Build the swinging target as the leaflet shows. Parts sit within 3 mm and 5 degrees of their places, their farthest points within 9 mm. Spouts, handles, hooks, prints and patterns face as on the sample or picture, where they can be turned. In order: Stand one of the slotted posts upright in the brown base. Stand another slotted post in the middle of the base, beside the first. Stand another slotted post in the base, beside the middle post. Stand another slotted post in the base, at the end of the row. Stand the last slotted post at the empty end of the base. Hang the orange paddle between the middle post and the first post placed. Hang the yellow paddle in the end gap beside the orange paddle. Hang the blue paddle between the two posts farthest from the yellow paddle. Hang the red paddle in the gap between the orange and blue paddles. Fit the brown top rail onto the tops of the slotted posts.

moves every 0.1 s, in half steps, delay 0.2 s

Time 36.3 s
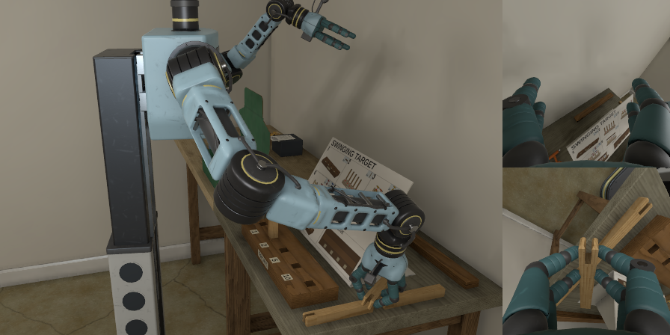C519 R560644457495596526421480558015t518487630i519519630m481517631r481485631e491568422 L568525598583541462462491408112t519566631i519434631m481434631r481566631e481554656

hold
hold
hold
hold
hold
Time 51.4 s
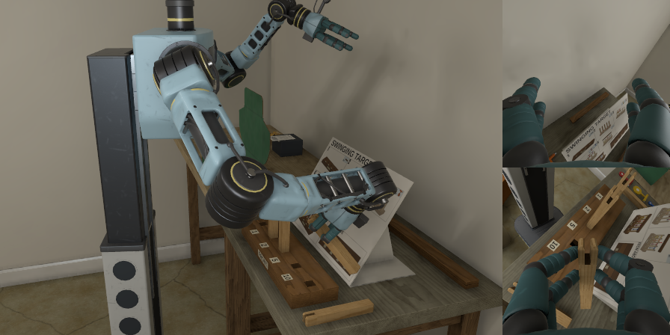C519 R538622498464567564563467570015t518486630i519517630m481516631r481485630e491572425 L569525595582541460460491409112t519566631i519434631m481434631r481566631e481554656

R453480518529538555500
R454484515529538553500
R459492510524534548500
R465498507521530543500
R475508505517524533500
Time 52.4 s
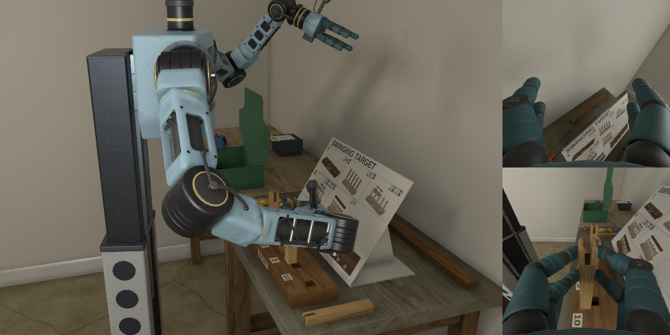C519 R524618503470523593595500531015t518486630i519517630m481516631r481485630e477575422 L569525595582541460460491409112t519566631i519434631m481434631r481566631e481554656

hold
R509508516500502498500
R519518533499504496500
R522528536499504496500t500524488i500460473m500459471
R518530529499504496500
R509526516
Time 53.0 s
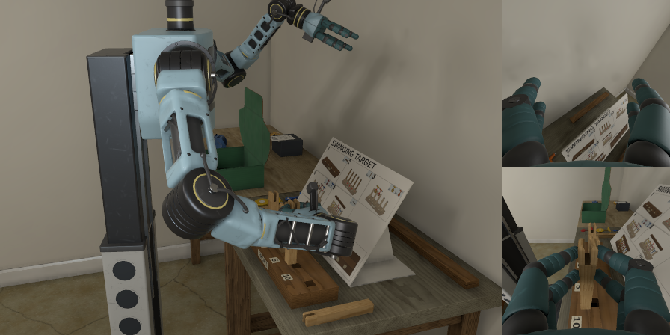C519 R526619506472523593596499529015t518486630i519517630m481516631r481485630e478578425 L568525595582541460460491409112t519566631i519434631m481434631r481566631e481554656

R504522507
R500522502
R498522500
R498528498
R498536498
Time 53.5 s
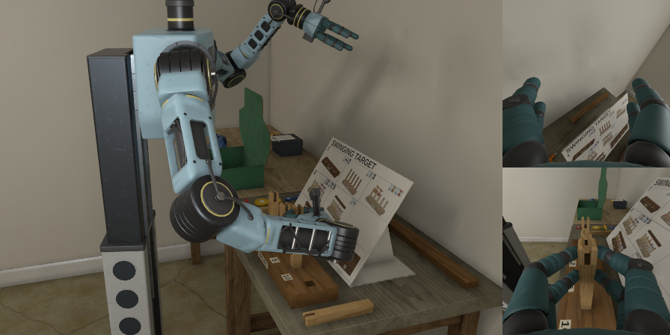C519 R528624509473523594596498528015t518486630i519517630m481516631r481485630e479581429 L568525595582541460460491409112t519566631i519434631m481434631r481566631e481554656

R498542498e509512513
R498544498
R498542498
R498536498
R496526499
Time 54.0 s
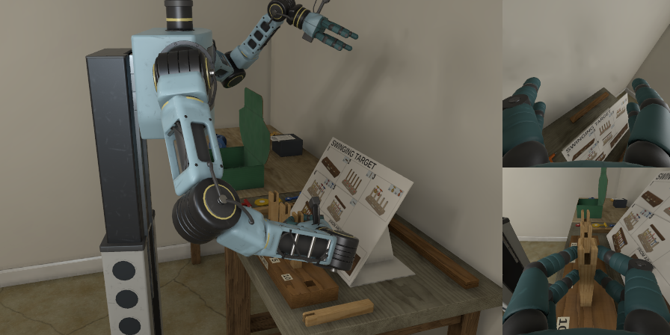C519 R528630509473523594596497528015t518486630i519517630m481516631r481485630e481583431 L568526595582541460460491409112t519566631i519434631m481434631r481566631e482554655

R496520499t500525486i500461475m500460473r500539473
R496510499
R496500499
hold
R496500499
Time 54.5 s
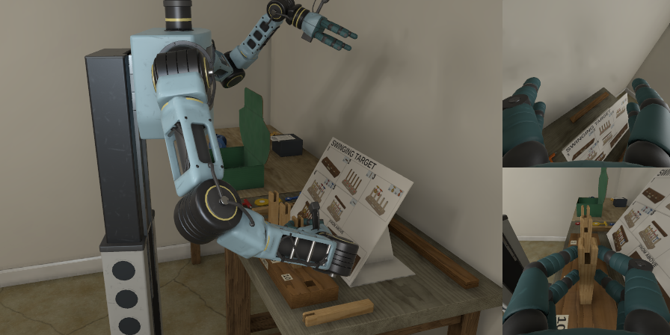C519 R528632509473523594596497528015t519486630i519517630m481516631r481485630e481583431 L568525596582541460460491409112t519566631i519434631m481434631r481566631e482554655

hold
R496500499
hold
hold
Rt500513494i500478490m500477489r500522489
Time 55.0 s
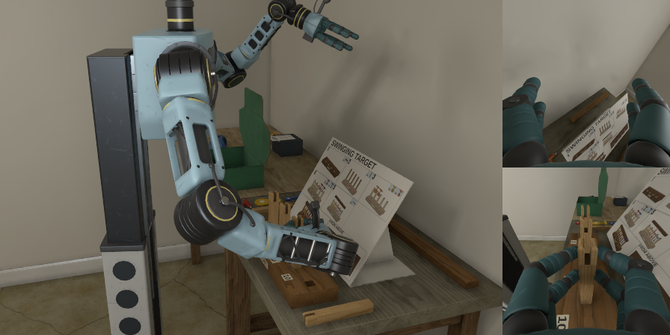C519 R528631509473523594596497528015t518486630i519517630m481516631r481485630e480583431 L569525595582541460460491409112t519566631i519434631m481434631r481566631e482554656

Rt501500500i500501500m500499500r500499500
Rt500498500i500502500m500502500r500498500
Rt500496500i500504500m500504500r500496500
Rt500492500i500507500m500507499r500492500
Rt500491501i500508500m500507500r500491500
Ri500504500m500505500r500494500
hold
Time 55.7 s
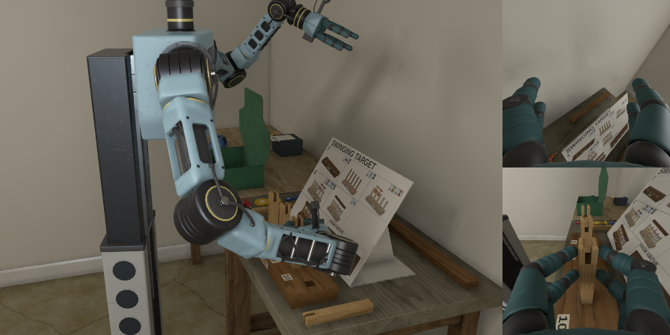C519 R528632509473523593596498528027t519479630i519523631m481522631r481479631e480583431 L569525595582541460460491409112t519566631i519434631m481434631r481566631e482554656

R502496487
R508492468
R512490449499498496500t500502500i500497500m500496500r500503500
R517490440496492493500t500508498i500488497m500488497r500511497
R515496440493486483500t500503499i500495499m500495499r500504499
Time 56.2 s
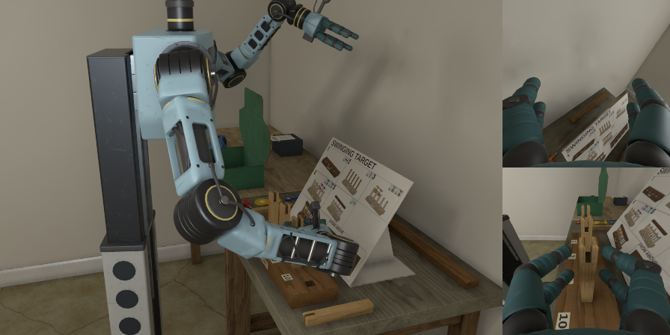C519 R529631506473524593596498528035t519475631i519526631m481526631r481475631e481582430 L569525595582541460460491409112t519566631i519434631m481434631r481566631e482554656

R513504444486476472500t500509498i500487497m500487496r500513497
R509512451482468463500t500497502i500504502m500505502r500495502
R506516458479462455500m500506502
R502516461476460450500t500495501
R501514463475460448500
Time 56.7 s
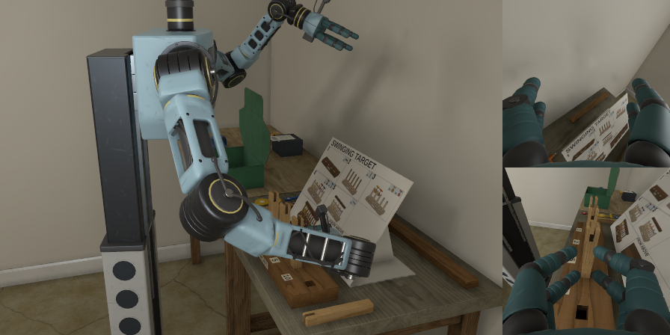C519 R532632495466535587590485542021t519480630i519518630m481517630r481483630e485579428 L569525595582541460460491409112t519566631i519434631m481434631r481566631e482554656

R499512465475460446500t500499500i500502500
R500510467475460446500
R498510468475460446500
R496508468475462446500
R494506469475462446500e489458467
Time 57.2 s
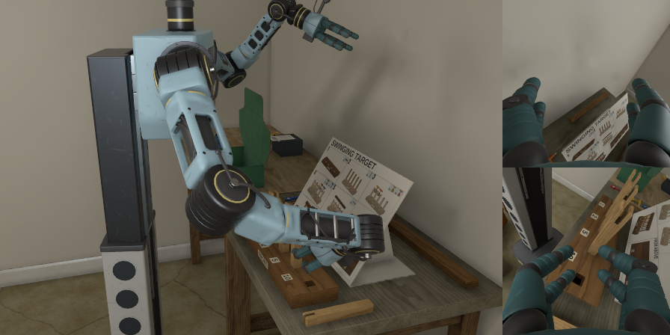C519 R532635487462563568565465568031t519476631i519523631m481523631r481477631e486573424 L569525595582541460460491409112t519566631i519434631m481434631r481566631e482554656

R494506469475462444500
R494506469475462444500
R491506467475462446500
R493506465475462446500
R493508463475460446500
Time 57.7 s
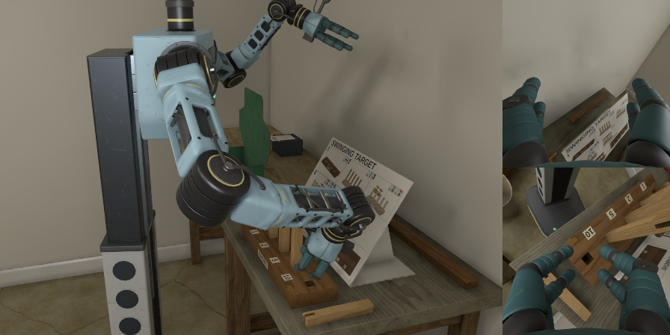C519 R532638480476586546529461588031t519476631i519524631m481523631r481477631e482564417 L569525595582541460460491409112t519566631i519434631m481434631r481566631e482554656

R494512460475460446500
R496514460475460448500
R498518460476462452500
R499520464477466458500
R500522471481472465500
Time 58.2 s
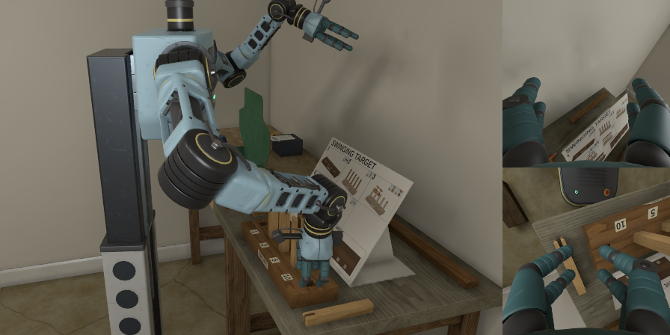C519 R532640471501597526490474596031t519476631i519524631m481523631r481477631e478555412 L569525595582541460460491409112t519566631i519434631m481434631r481566631e482554656

R502524479487480474500
R504522487491486484500
hold
hold
R498502498500500498500
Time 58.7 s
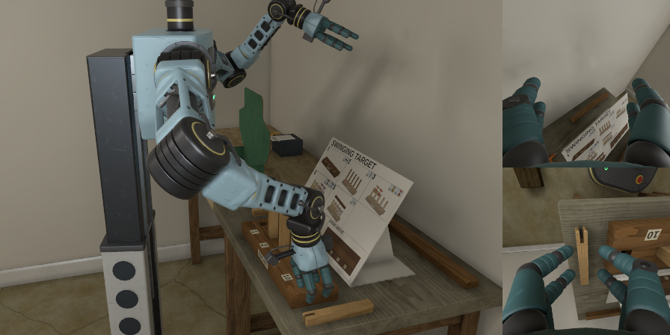C519 R533645466517597517470489595031t519476631i519524631m481523631r481477631e476553411 L569525595582541460460491409112t519566631i519434631m481434631r481566631e482554655

hold
hold
hold
R503518504
R509538506
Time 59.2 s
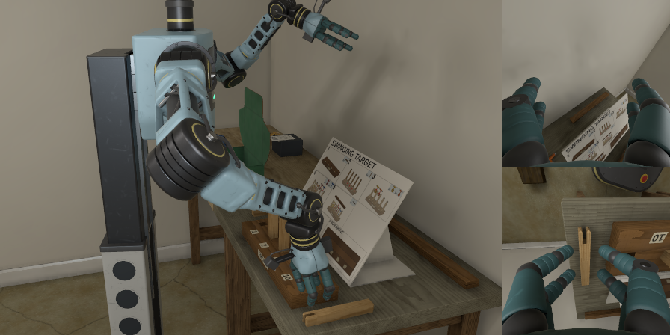C519 R533646466518597517469489595031t519476631i519524631m481523631r481477631e476553411 L569525595582541460460491409112t519566631i519434631m481434631r481566631e482554655

R512554508
R511558506
R509556506
R507550505
R505542505
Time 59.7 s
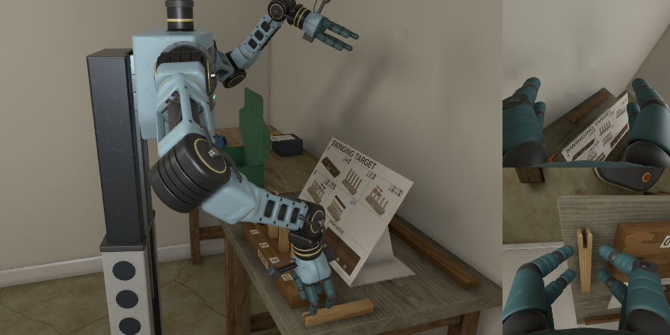C519 R535654467518597517469489595031t519476631i519524631m481523631r481477631e476562414 L569525595582541460460491409112t519566631i519434631m481434631r481566631e482554655

R503536504
R501524504
hold
hold
R498504500t500505500i500495500m500494500r500505500
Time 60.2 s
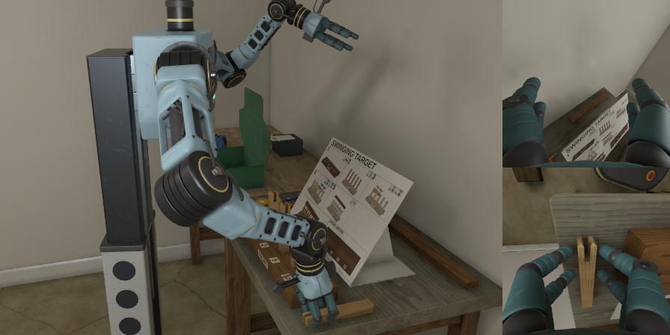C519 R536662468518597517469489595031t519477631i519524631m481523631r481477631e477567417 L569525595582541460460491409112t519566631i519434631m481434631r481566631e482554656

hold
Rt500505500i500495500r500505500
Rt500505500i500495500m500494500r500505500
Rt500505500i500495500m500494500r500505500
Rt500503500i500495500m500499500r500503500
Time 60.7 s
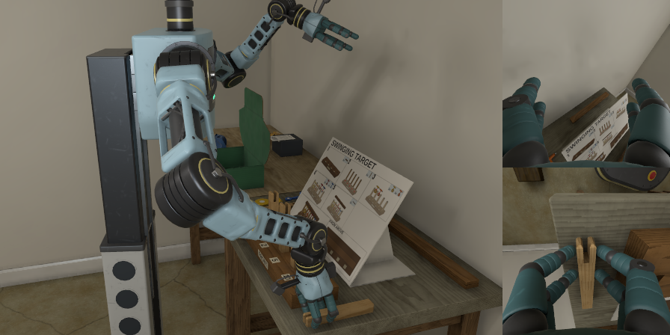C519 R536662468518597516469490595022t519480631i519519631m481519631r481481631e477567417 L569525595582541460460491409112t519566631i519434631m481434631r481566631e482554655

Rt500505498i500491497m500490496r500509497
Rt500516493i500475488m500474487r500525488
Rt500526486i500463476m500461475r500538476
Rt500527485i500461473m500459472r500541472
Rr500540473
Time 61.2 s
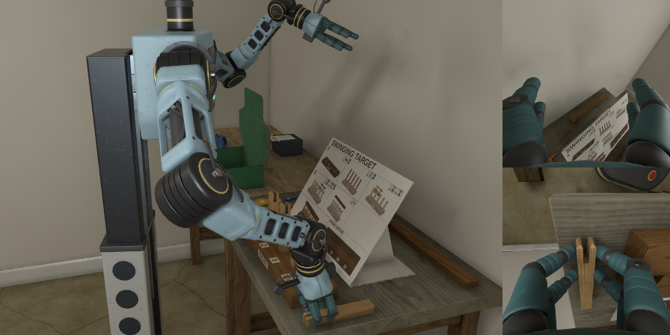C519 R536662468518597516469490595016t519483630i519516631m481516631r481484631e477568417 L569525595582541460460491409112t519566631i519434631m481434631r481566631e482554655

hold
hold
R498474500
R498450500500502502500
R499432504504506507500t500523489i500464477m500462476r500537477
R496428509505514517500t500519491i500469482m500468481r500531482
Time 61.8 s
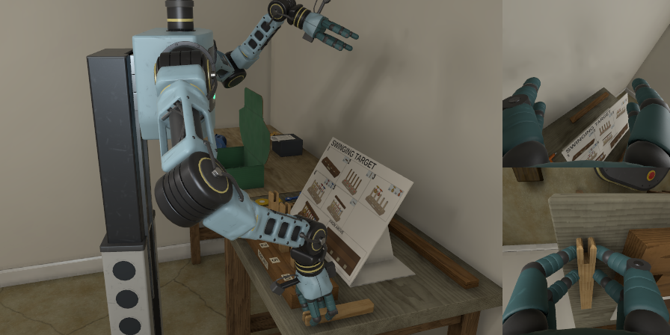C519 R536659468518597517470489595015t519484630i519515631m481516631r481484631e477566416 L569525595582541460460491409112t519566631i519434631m481434631r481566631e482554656

R495432515512522528500t500522490i500466479m500464478r500535479
R494438520516530540500t500524487i500463475m500461474r500538475
R494442524522536547500t500526486i500461473m500460472r500539473
R494442524524540550500
R493442526527540552500
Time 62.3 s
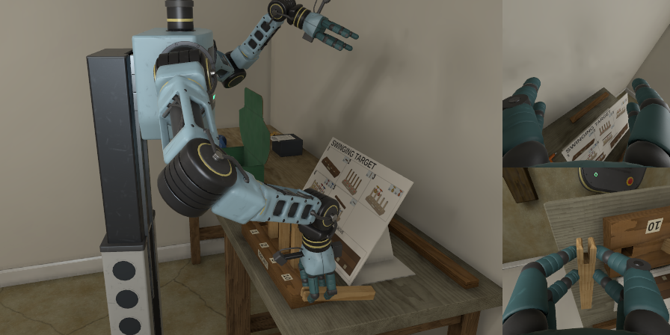C519 R535646471502597522488478597015t519484630i519515631m481516631r481484631e479561415 L569525595582541460460491409112t519566631i519434631m481434631r481566631e482554656

R493442524527540554500
R492442522529542553500
R492444520529542553500
R493446518529542551500
R493450516529542551500
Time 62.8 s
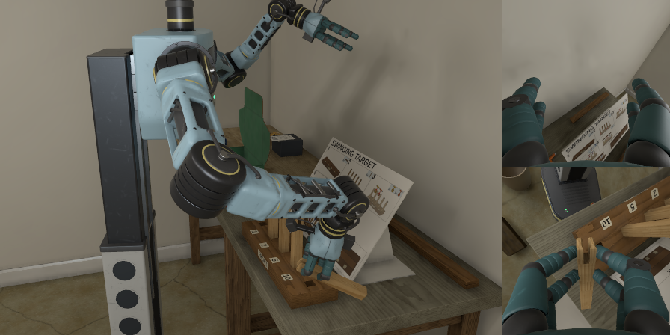C519 R533635476477587543527463589015t519484630i519515631m481516631r481484631e482563416 L569525595582541460460491409112t519566631i519434631m481434631r481566631e482554656

R493452514529542551500
R491454514531542551500
R491456514530544549500
R490458512528544549500
R492462510528544549500
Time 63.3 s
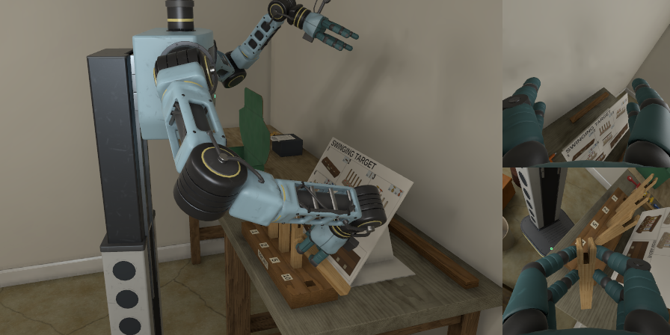C519 R532624479466565568564464567015t519484630i519515631m481516631r481484631e482564416 L569525595582541460460491409112t519566631i519434631m481434631r481566631e482554656

R492466512529542551500
R492472512529542551500
R493478514526540550500t500523489i500464476m500463476r500537477
R494486511524536546500t500519492i500469482m500468481r500531482
R494494511520532541500t500517493i500471484m500470483r500529484
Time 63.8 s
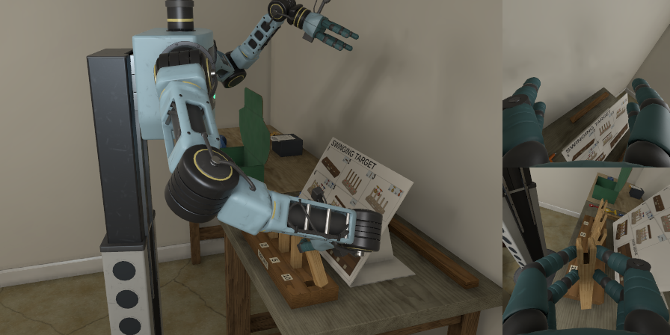C519 R530617482471538588591482538015t519484630i519515631m481516631r481484631e479564416 L569525595582541460460491409112t519566631i519434631m481434631r481566631e482554656

R496506509516524531500
R496512509511518522500
R497512505507510513500
hold
hold
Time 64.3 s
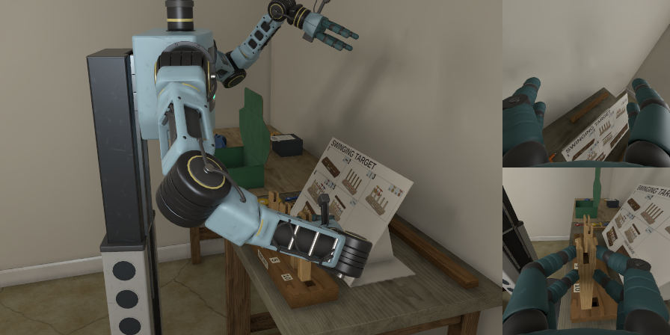C519 R530618484480523595598499521015t519484630i519515631m481516631r481484631e476567417 L569525595582541460460491409112t519566631i519434631m481434631r481566631e482554656

hold
hold
R513508514
R525518526500498498500
R530526529
R523528522500498498500t500519492i500469482m500468482r500532482
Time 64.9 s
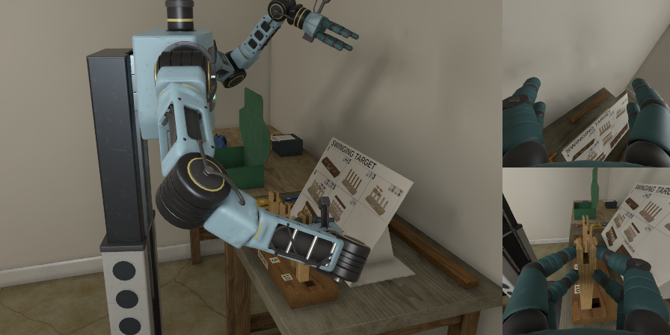C519 R531619485480522595598500520015t519484630i519515631m481516631r481484631e477570419 L568525595582541460460491409112t519566631i519434631m481434631r481566631e482554656

R513526514t500522490i500466478m500464478r500535479
R503522505t500524488i500463474m500461474r500538475
R498520502t500519492i500469482m500468482r500532482
R498522500t500518493i500471484m500470484r500530484
R498528500t500519492i500469482m500468482r500531482
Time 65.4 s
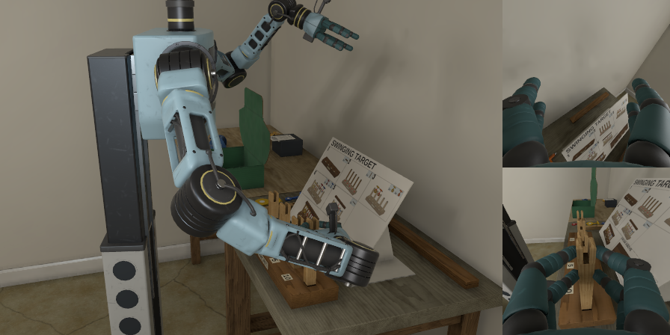C519 R535624489479522595598500522015t519484630i519515630m481516631r481484631e481575423 L569525595582541460460491409112t519566631i519434631m481434631r481566631e482554656

R498536500t500522490i500466479m500464478r500535479
R498542500t500524488i500463475m500461474r500538475
R498544500t500526487i500461473m500460473r500540473
R498540500
R496534501
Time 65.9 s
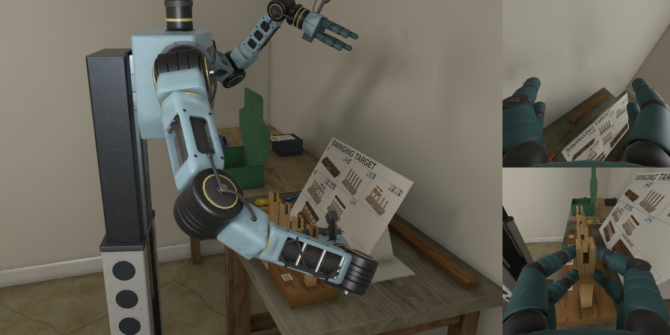C519 R535629489479522595598499522015t519484630i519515630m481515631r481484631e482578426 L568525595582541460460491409112t519566631i519434631m481434631r481566631e482554655

R496524501
Rt499526486i500462474
R496510501
R496500501e498492492
Re498492492
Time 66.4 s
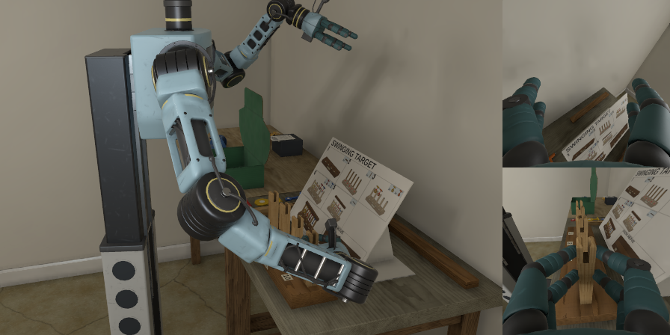C519 R535632489479522595598499522015t519484630i519515630m481515631r481484631e483579428 L568525596582540460460491409112t519566631i519434631m481434631r481566631e482554655

R496500501
hold
hold
hold
hold
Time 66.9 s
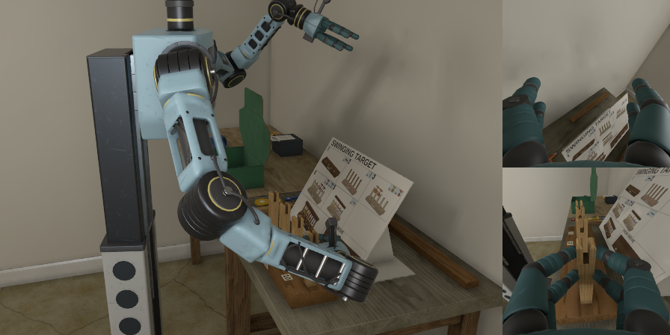C519 R535631489479522595598499522015t518484630i519515630m481515631r481484631e483578427 L569525595582541460460491409112t519566631i519434631m481434631r481566631e482554656

Rt500514494i500478489m500477489r500522489
Rt500501500i500501500m500501500r500501500
Rt500498500i500502500m500502500r500498500
Rt500496500i500504500m500504500r500496500
Rt500493500i500507500m500507500r500492500
Rt500492501i500508500m500508500r500492500
Rt500495501i500506500m500506500r500495500
Ri500503500m500502500
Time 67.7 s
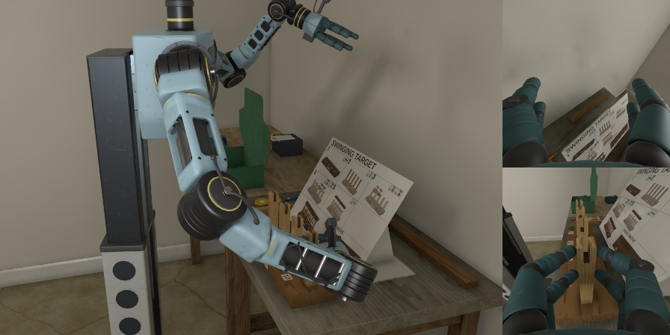C519 R535632489479523595598500522027t519478630i519521631m481522631r481478631e482578427 L569525595582541460460491409112t519566631i519434631m481434631r481566631e481554656

R502496487 Lt500488500i500512500m500512500r500488500
R506492466
R513488444 Lt500489500i500511500m500511500r500489500
R522486428498502500500 Lt500489499i500510499m500510499r500490499
R538494437491510504500 L493510504499500504500t500489500i500511500m500511500r500489500
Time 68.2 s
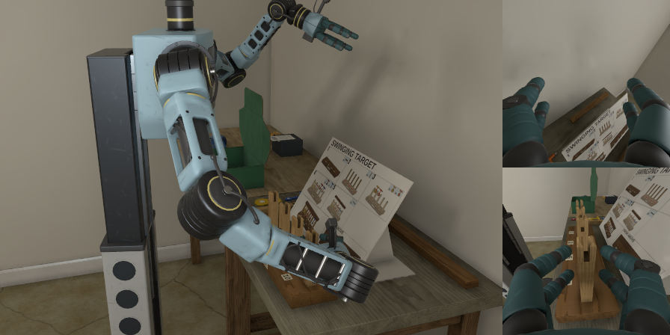C519 R536631486479522595598499522035t519474631i519525631m481525631r481475631e483577426 L569525595582541460460491409096t519555631i519444632m481444632r481556632e481554656

R560510466481524508500 L485528509499498515500t500489500i500511500m500511500r500489500
R578522501474538511500 L475560519499498527500t500488500i500512500m500512500r500488500
R589528529470550512500 L465594529499496537500t500488500i500511500m500511500r500489500
R588526544470560512500 L457622539498492543500t500488500i500511500m500511500r500489500e444524505
R585522546473566509500e484494489 L451638542497490547500t500488500i500512500m500512500r500488500e441536500
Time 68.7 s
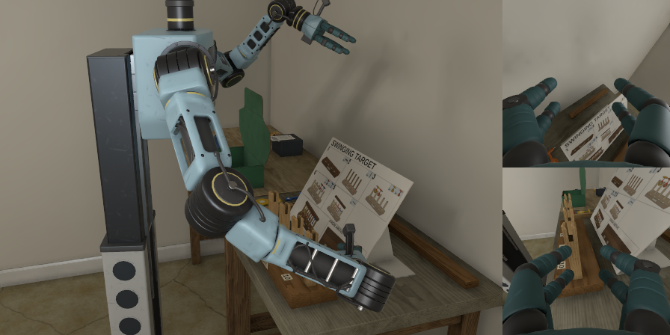C519 R547632478491531595600506508035t519474631i519525631m481525631r481475631e486576426 L567531597579547460462487408065t519539631i519458631m481458631r481542631e477555657

R575514540476570505500 L450644545498488551500t500493500i500512500m500512500r500488500e445542493
R569504529482570502500 L450646547500488551500t500495500i500510500m500510500r500490500
R558496517485572499500 L451646549500486553500t500496500i500506500m500506500r500494500
R548486505487572496500 L449646549500486553500t500496499i500504499m500504499r500496499
R531474492488572492500 L447646549502484553500t500490497i500513496m500513496r500487496
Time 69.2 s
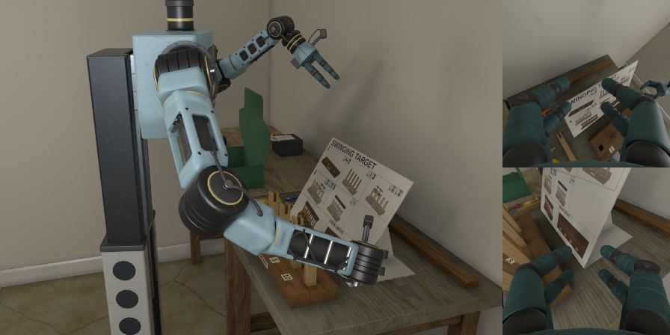C519 R564637486529548583592509463035t519474631i519526631m481525631r481475631e482574423 L557560606562570464474475407036t519526631i519474631m481474631r481526631e465563655

R512462477491570487500 L446644547502484553500t500499500i500501500m500501500r500499500
R479448457493562483500 L448646547504482552500t500502501
R442440436495546483500 L450646545505482554500
R415440429493526485500e449386447 L453642542506482552500e496502501
R400452440493502487500e475368456 L456632537506482550500e508504498
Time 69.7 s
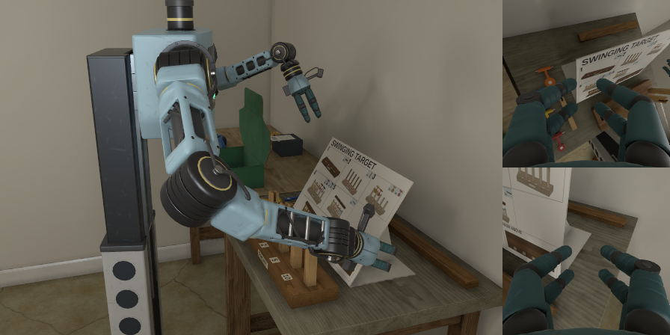C519 R569631481566550556565499424035t519474631i519526631m481525631r481475631e476561414 L547590616536588470495469405028t519522631i519478631m481478631r481522631e458566654

R394460458494484491500 L462624532507484546500e517510495
R384472468493466497500 L467630529509484547500e529520490
R369484469493454504500 L470640524510482549500e541534480
R366498472491450506500 L476646515512484549500e550550466
R371506475491450508500 L482642504513484544500e556558454
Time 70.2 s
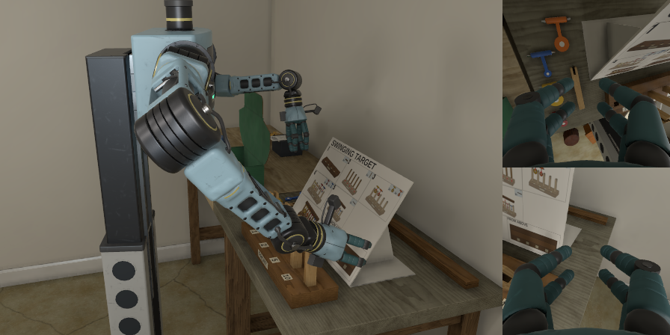C519 R549622469568548555566491426035t519474631i519526631m481525631r481475631e477532408 L539618623507597476517475405031t519523631i519477631m481477631r481523631e461569653

R393514483493458507500 L489620494513490534500e552552453
R418518488493468507500e529476511 L491592487511494522500e541542459
R448516494497480505500 L496556489
hold
L500510498502500502500
